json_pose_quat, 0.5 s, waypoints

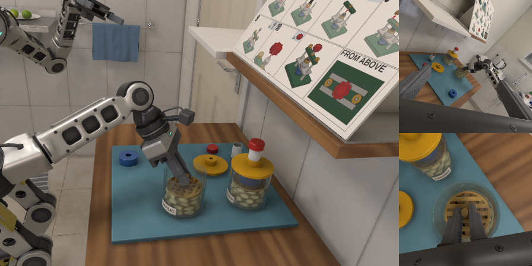R 522 -436 97, 50 -23 -83, -41 -91 0, 13. L 398 125 351, 44 -89 -11, -79 -44 42, 110. Base. Camera 327 -1006 516, 32 83 -45, 95 -31 10
{"right": {"position": [0.522, -0.436, 0.097], "rotation": [0.060, 0.936, -0.203, 0.281], "gripper": 0.013}, "left": {"position": [0.398, 0.125, 0.351], "rotation": [0.469, 0.702, -0.246, 0.476], "gripper": 0.110}, "base": [0.000, 0.000, 0.000]}

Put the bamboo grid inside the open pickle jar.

{"right": {"position": [0.522, -0.436, 0.095], "rotation": [0.059, 0.936, -0.203, 0.280], "gripper": 0.028}}
